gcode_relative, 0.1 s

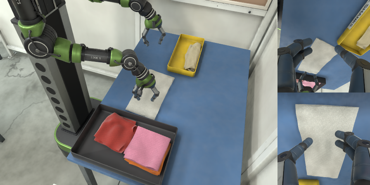R 453 -69 60, 3 0 -100, -99 -12 -3, 49, tips 0 -33 146, 12 32 147, -12 33 146. L 374 244 153, 11 -10 -99, 90 42 6, 49, tips 0 33 146, 12 -33 147, -12 -33 147. Base. Camera 689 -718 892, -25 60 -75, 92 39 0

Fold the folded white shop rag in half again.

T1 G91 G1 X-1.6 Y3.7 Z-8.0 A0.2 B0.8 C0.3 S48.6
T2 G91 G1 X0.0 Y0.0 Z0.0 A0.0 B0.0 C0.0 S48.5
